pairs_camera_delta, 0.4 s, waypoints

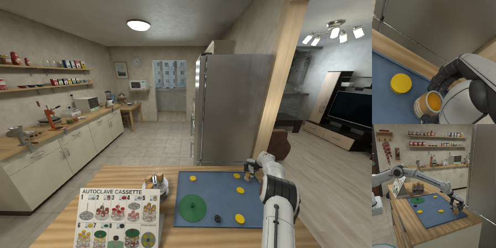R 512 416 1013, 0 93 37, 15 -36 92, 49, tips 21 31 176, 34 101 178, 9 102 178, -14 57 93, -30 55 84. Base. Camera 819, 0 -93 -37

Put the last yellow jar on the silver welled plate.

position x=-12 y=-32 z=-16 rotation rx=-0.1 ry=+0.4 rz=+0.3 grip=-18 thumb thumb_x=+2 thumb_y=+25 thumb_z=-5 index index_x=-2 index_y=-14 index_z=-2 middle middle_x=+0 middle_y=-13 middle_z=-3 ring ring_x=+0 ring_y=+0 ring_z=-7 little little_x=+1 little_y=+1 little_z=-6 | base forward=+0 left=+0 turn_left=+0.0
